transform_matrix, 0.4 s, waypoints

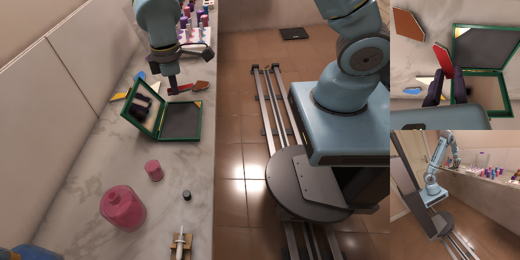R 554 139 949, 0 2 -100, -27 96 1, 21. Base. Camera 432 563 1261, 14 -66 -74, -99 -8 -12
matrix: -0.963 -0.268 0.002 0.554 -0.268 0.963 0.015 0.139 -0.006 0.014 -1.000 0.949; gripper: 0.021
base: 0.000 0.000 0.000

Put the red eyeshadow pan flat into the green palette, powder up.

matrix: -1.000 -0.002 0.006 0.558 -0.002 1.000 0.014 0.159 -0.006 0.014 -1.000 0.928; gripper: 0.017
